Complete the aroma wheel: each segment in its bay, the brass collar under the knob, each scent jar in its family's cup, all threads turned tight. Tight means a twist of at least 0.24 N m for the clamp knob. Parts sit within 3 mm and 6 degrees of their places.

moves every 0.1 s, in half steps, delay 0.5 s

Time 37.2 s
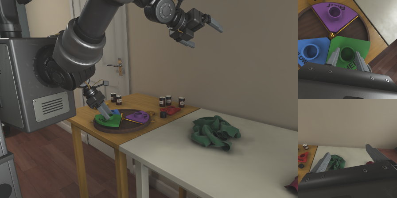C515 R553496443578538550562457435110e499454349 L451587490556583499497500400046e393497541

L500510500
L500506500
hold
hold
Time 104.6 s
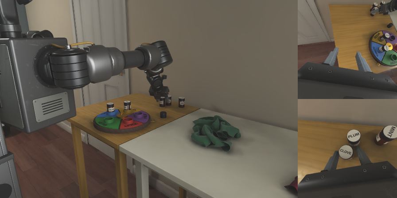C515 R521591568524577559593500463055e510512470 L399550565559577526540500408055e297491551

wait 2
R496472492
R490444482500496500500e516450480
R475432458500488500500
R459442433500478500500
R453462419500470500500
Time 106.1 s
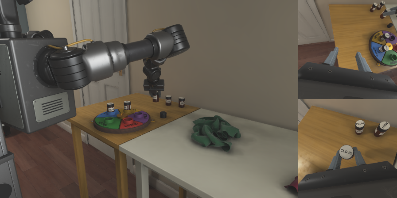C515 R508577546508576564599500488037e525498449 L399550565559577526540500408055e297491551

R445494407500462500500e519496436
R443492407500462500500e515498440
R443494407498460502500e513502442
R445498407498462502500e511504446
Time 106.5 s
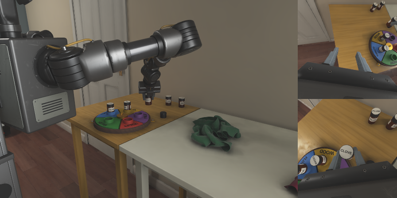C515 R497576528490577563599500516037e532496435 L399550565559577526540500408055e297491551

R449502409500466500500
R459510425500478500500
R469518446
R482522472498496502500
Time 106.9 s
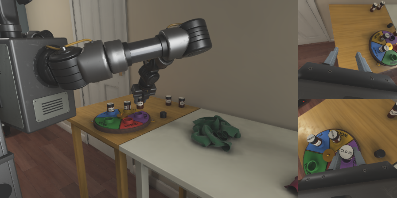C515 R486575509474576559591499541037e537496421 L399550565559577526540500408055e297491551

R494520488
R500512498
R500506500
hold
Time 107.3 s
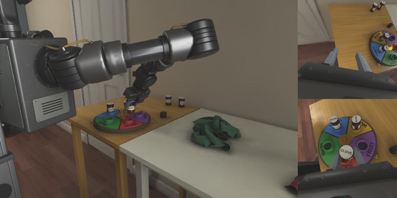C515 R476575491462577552580499560037e539498411 L399550565559577526540500408055e297491551

R500500500
hold
hold
R500502502
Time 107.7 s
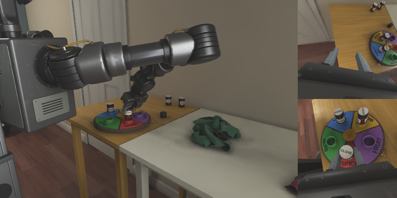C515 R473579487460577550579501562037e540501409 L399550565559577526540500408055e297491551

R498504504
R496508504
R498510502
R500512500502500498500
R500512498
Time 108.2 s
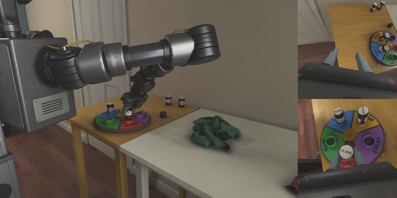C515 R473579487460577550579501562037e540501410 L399550565559577526540500408055e297491551

R500512498500500500500
R500510500e502518498
R500510500e502518498
R500512500e502518498
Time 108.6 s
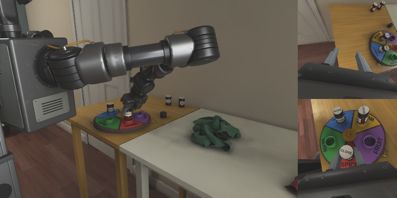C515 R473581488460577550579501562037e540502411 L399550565559577526540500408055e297491551

R500510500e500510502
R500506500
hold
hold
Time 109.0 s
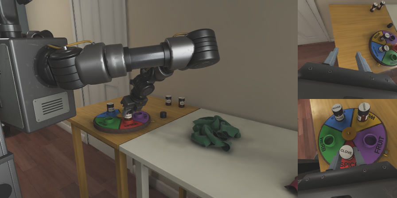C515 R473583488460577550579500562037e540505411 L399550565559577526540500408055e297491551

R500502500500500500518
hold
hold
hold
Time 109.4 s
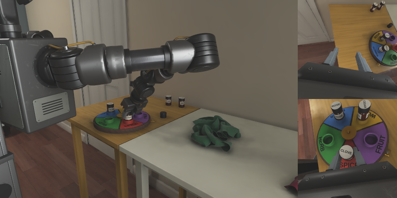C515 R473585488460577550579500562037e540507411 L399550565559577526540500408055e297491551

hold
hold
R502490496
R510464490
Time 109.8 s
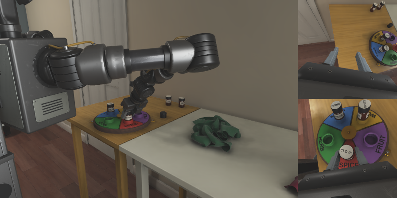C515 R473585488460577550579500562052e540507411 L399550565559577526540500408055e297491551

R522436492500502500500
R540418511500508500500
R553426539500516500500
R563454571500524500500e492462520
R565484595500530500500
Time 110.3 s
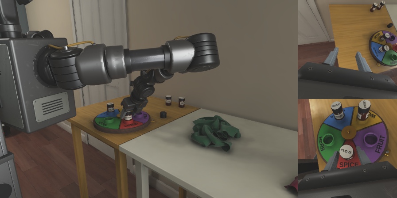C515 R473584487460577550579500562055e540507411 L399550565559577526540500408055e297491551

R565500607500534500500
R563508605500534500500
R563508605500532498500
R563508603500532498500e481496578
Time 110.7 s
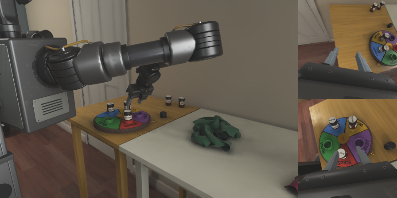C515 R482569492464576554583500556055e540499404 L399550565559577526540500408055e297491551

R563510603500534498500e477498580
R561510603502534498500e475506580
R561510605502532500500e471510582
R563510603502532500500
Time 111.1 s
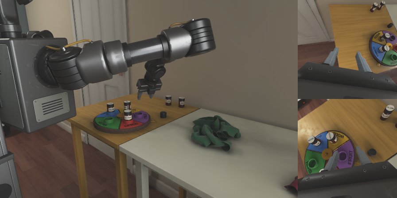C515 R495569513477577560594500535055e538496416 L399550565559577526540500408055e297491551

R563510601500534498500
R563510601500534498500
R561512603500530498500
R555518595502526498500
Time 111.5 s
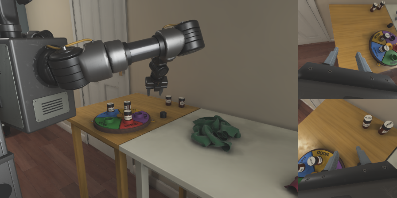C515 R508570534492577564599500513055e533496432 L399550565559577526540500408055e297490551

R545524577502518498500
R531530554
R516528528
R504520508
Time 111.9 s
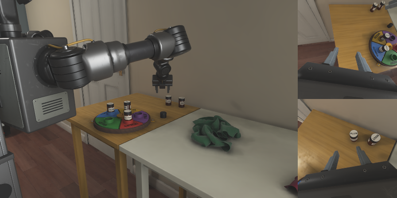C515 R521572555506577564600500490055e525499450 L399550565559577526540500408055e297490551

R500512500
hold
R500504498
hold
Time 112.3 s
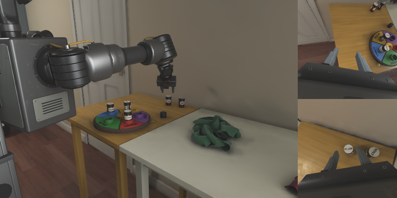C515 R529577570513577563598500480055e514506465 L399550565559577526540500408055e297490551

hold
R500500500
hold
R500512504
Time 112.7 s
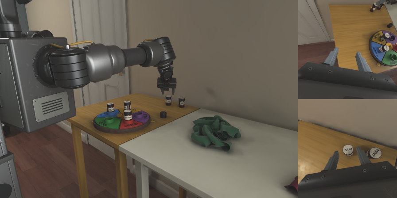C515 R529579570513576563598500480055e513509467 L399550565559577526540500408055e297490551

R502528508
R504542514
R506546516500502500500
R502542514
R502530510
R502516506
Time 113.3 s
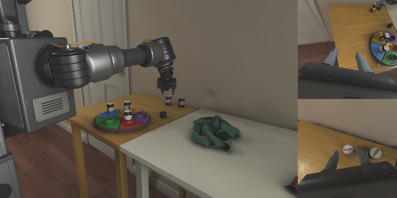C515 R529580570513576563598499480055e513509467 L399550565559577526540500408055e297490551

hold
hold
R498498500500500500478
hold
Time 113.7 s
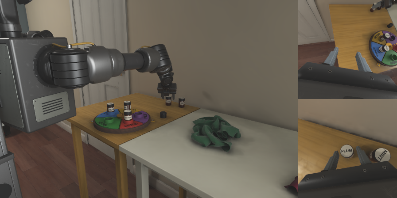C515 R530589573514577563598500479055e509517471 L399550565559577526540500408055e297490551

hold
hold
hold
R500500500500500500495
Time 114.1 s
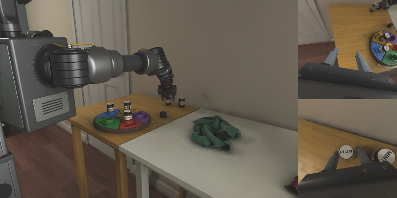C515 R530591574514577563598499479055e507519472 L399550565559577526540500408055e297490551

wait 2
R490476484
R478454468
R463446441e557434445
R447460419
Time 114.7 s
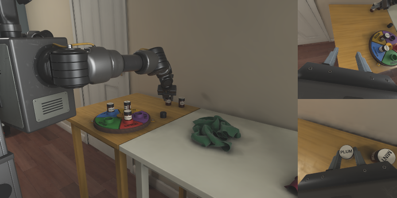C515 R530591574514577563598500479037e507518472 L399550565559577526540500408055e297490551

R439472407
R437480407
R437484407
R437486407
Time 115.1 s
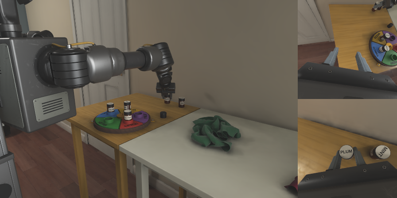C515 R527585570514576563598499479037e512514468 L399550565559577526540500408055e297490551

R435486405e523474456
R435486405e517470462
R435486405e510470470
R435486407e506474478
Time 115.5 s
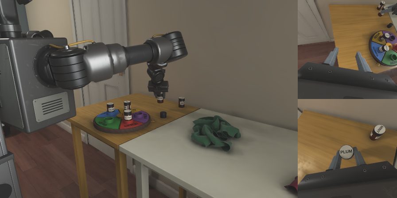C515 R515580551514576563598499479037e523504454 L399550565559577526540500408055e297491551

R437488407e500472488
R439492409e492472502
R449504425e490480510
R463514445e488492518
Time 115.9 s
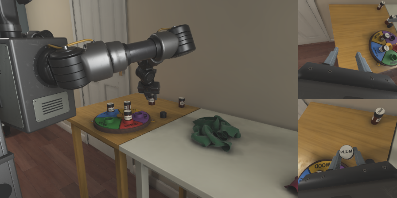C515 R502577532514576563598499479037e528499445 L399550565559577526540500408055e297490551

R480520472
R492520490
R498514498
R500506500
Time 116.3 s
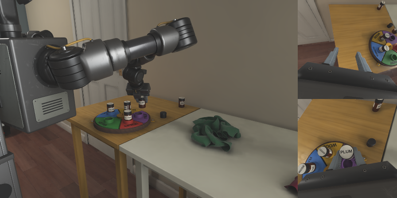C515 R489575513514576563598500479037e529493442 L399550565559577526540500408055e297490551

R500502500
hold
hold
hold
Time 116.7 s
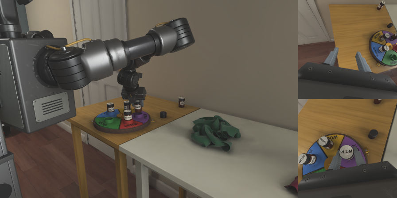C515 R485578508514577563598499479037e527493444 L399550565559577526540500408055e297491551

R500502500
R500506500
R500510500
R500512500
R500510500
R500510500
